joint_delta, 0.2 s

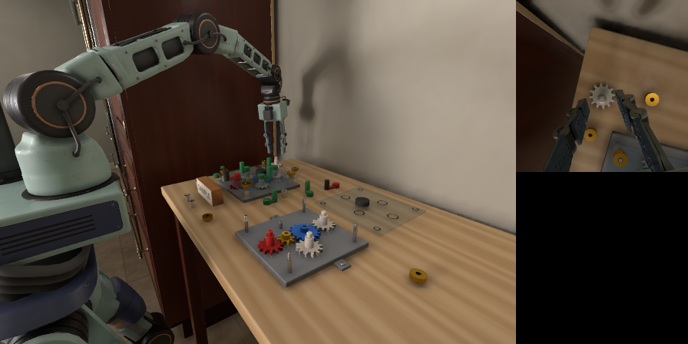R joints -17 62 7 49 -7 61 -4, 701 239 77, 13 5 -99, 44 -90 1, 46. Torso joints 395. Base. Camera 61 -583 332, 52 79 -32, 82 -56 -4

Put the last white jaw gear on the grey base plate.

R501499500511498483498500 B500500500
